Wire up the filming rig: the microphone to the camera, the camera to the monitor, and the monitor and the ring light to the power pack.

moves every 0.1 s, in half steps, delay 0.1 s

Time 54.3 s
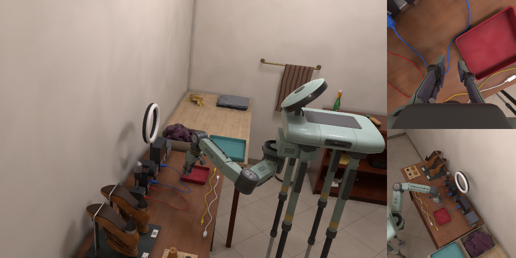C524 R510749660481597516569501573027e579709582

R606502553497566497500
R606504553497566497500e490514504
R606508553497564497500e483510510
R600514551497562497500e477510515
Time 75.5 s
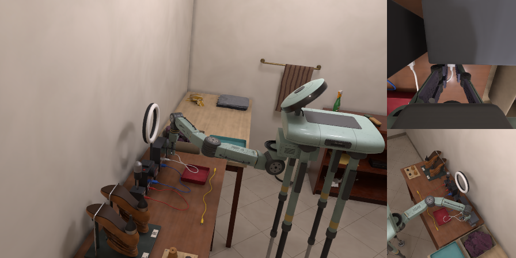C524 R483760735493600502516499599016e539708661

hold
hold
R500498500500500500511
hold
hold
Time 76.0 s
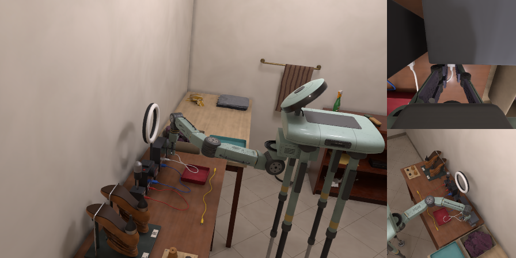C524 R483760735493600502516499599016e539708661

hold
hold
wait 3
R505494498
R514486497
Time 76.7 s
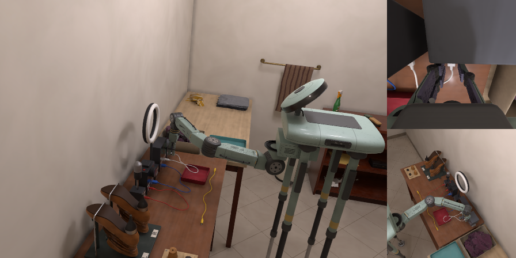C524 R483760735493600502516499599027e539708661

R530470495e505474476
R547460491500504500497
R565462483500514500500
R579470475500526500497
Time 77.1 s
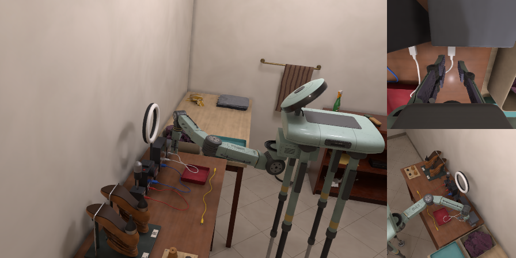C524 R489754734492600502517499599027e540703656

R584480469498542499500
R584490462499556497500e510496431
R583498460499562497500e512500432
R580500461499562497500e513506436
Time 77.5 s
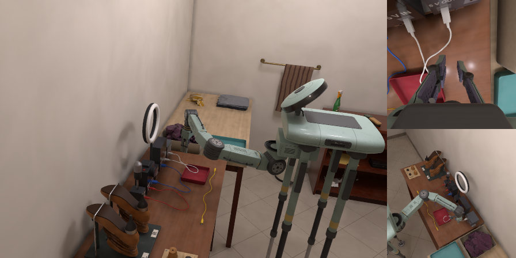C524 R506750728492600504545500589024e542701641

R582500462499564497500e514512439
R585500461501566498500e515514441
R583500460501564498500e515518446
R583502460498564499500e515518452
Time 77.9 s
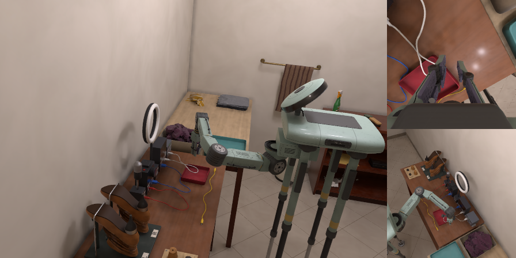C524 R524749719495600507580500559024e545703628

R580506461498564499500e514520458
R579510463499564497500e513530458
R577514464501562498500e513532462
R569516467501554498500e513528468
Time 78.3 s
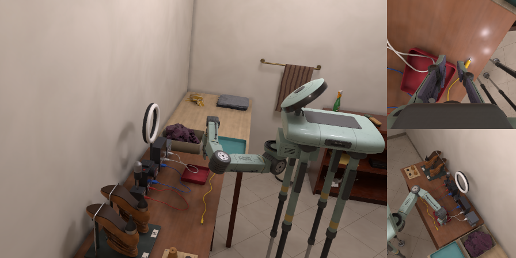C524 R542751711498600508599501515024e548707617

R553514476499542497500
R534508485499528497500
R516504493
hold
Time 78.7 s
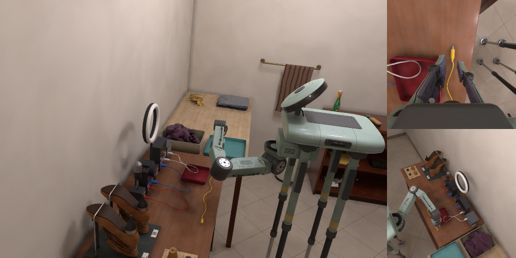C524 R553753705501600509599500484024e550712612

hold
hold
R500514500500500500495
R500532500
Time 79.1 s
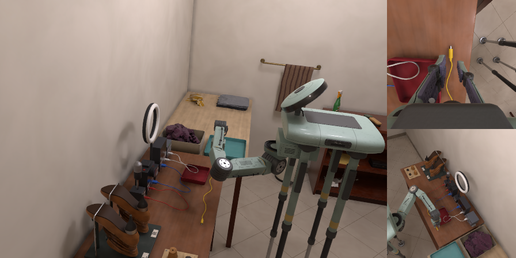C524 R554753705502600508598500483024e551712612

R498550499
R498562499
R499558497e504526491
R501544498
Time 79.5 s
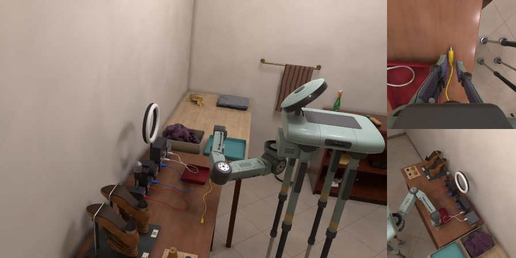C524 R554763705502600508598500483019e551718611

R500526500
R500512500
R500506500
hold
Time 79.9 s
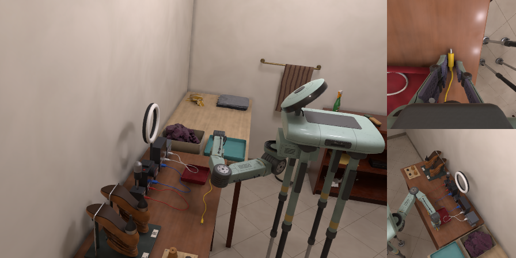C524 R554770705501600508598500482019e551721610

R500506500501500498481
hold
hold
hold
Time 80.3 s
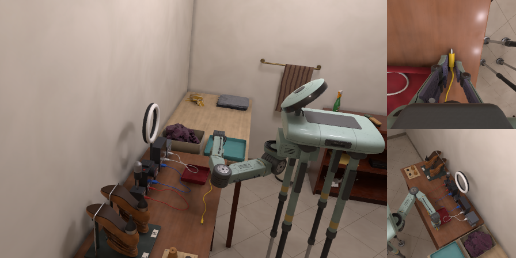C524 R553770705501600509598501482012e551721610

hold
hold
hold
hold
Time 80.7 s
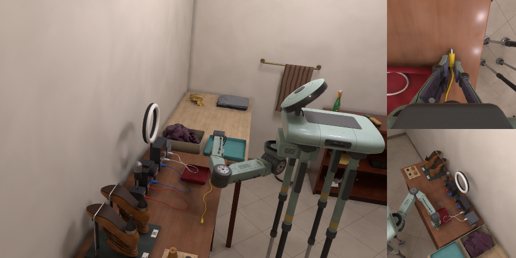C524 R553770705501600509598501482010e551721610

hold
hold
R504492500
R502476501
R499444504500498500500
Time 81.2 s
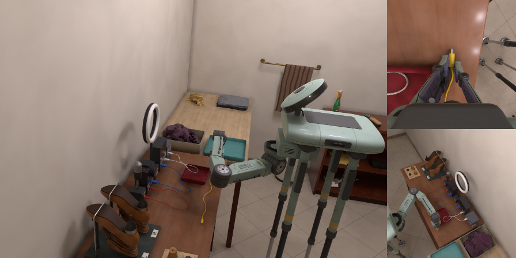C524 R554769705502600509598500482010e551721610

R495416507500496500500e495450517
R493398512500494500500e496434522
R487388516500490500500
R477396525500482500500
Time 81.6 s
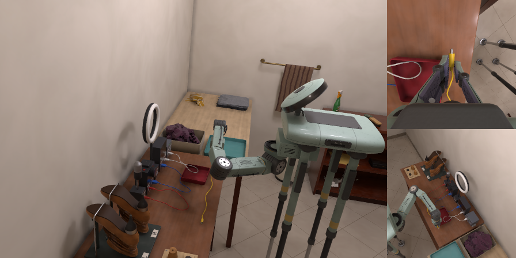C524 R552750707501600509599500486010e550711612

R464414535498472499500
R443440551498458499500e489444556
R427468564500446500500e488452562
R415484572501438503500e488460568
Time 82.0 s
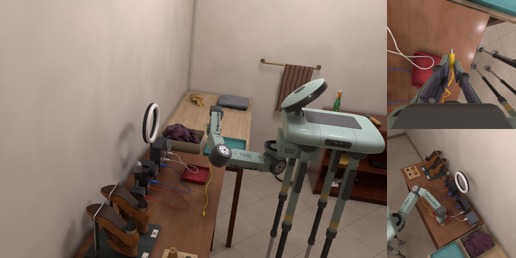C524 R543733715500600508599499511010e548699622

R411492572501436503500e487468575
R413506567501436503500e487482570
R415522563501434503500e487492570
R419546556501436503500e487504564
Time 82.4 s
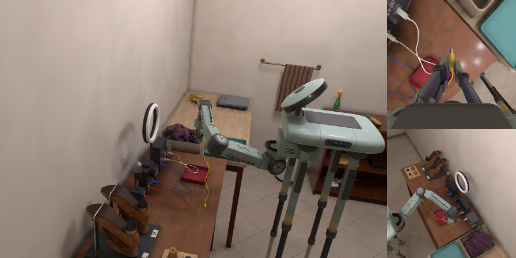C524 R524733730496600507583499556010e545692638

R424562551501436503500e486516561
R423574547501434503500e486524561
R425576543501436503500
R428572540501442503500
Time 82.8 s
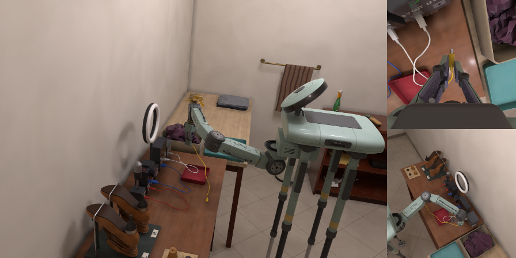C524 R508746741494600504547500588010e542695653

R431568537499450502500
R438558525499468502500
R448544516500484504500
R462526509501492503500
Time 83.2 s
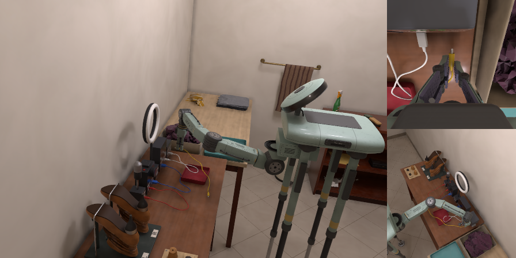C524 R494758748493600501518500598010e541703667

R479514504
hold
hold
hold
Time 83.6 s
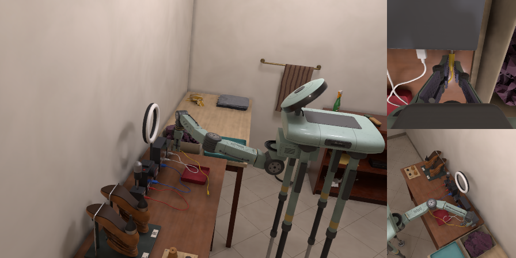C524 R490761749492600502516500599010e541706671

hold
R496500500e503490503
R493500501e502496505
R489500500e501500509
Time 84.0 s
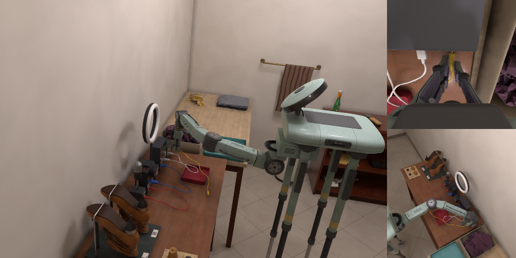C524 R489761749492600501516500599010e541705671

R487502501499500502500
R487500501
R491500501
R493500501
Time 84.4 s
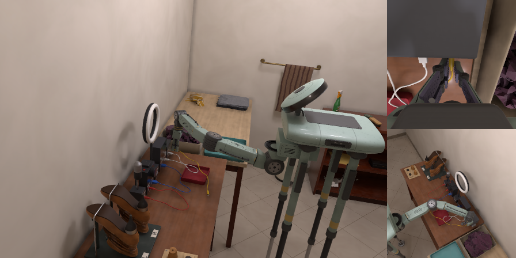C524 R487761749492600501516500599010e541705673

hold
hold
hold
R493500501
R490500503
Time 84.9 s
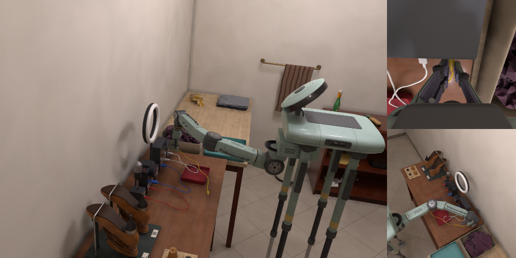C524 R487761749492600501516500599010e541705673

R488500504501500503500
R483500504502500505500
R479502504
R477502504501500507500
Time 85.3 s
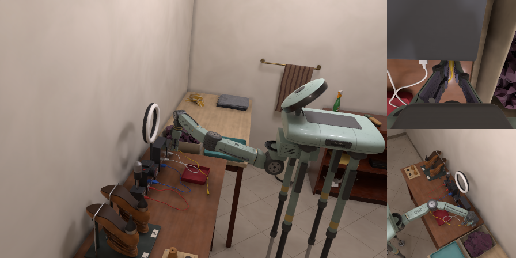C524 R486761749492600501516501599010e541706674

R481502503501500507500
R481502503
hold
hold
R486500503
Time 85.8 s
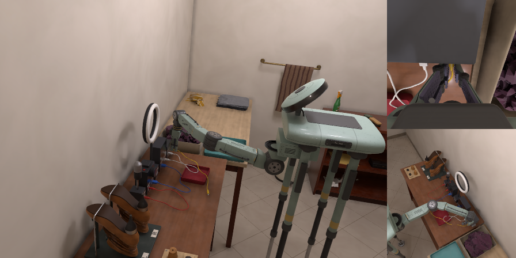C524 R485761750491600500516501599010e541706675

R491500501503500503500
R496500500502500501500
R500500500
hold
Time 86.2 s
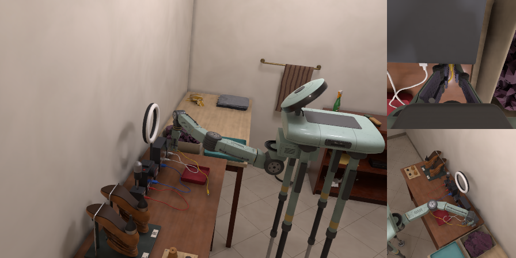C524 R485761749492600501516501599010e541706674

hold
R497500501
R496500500
R490500503501500503500
R484500502502500505500
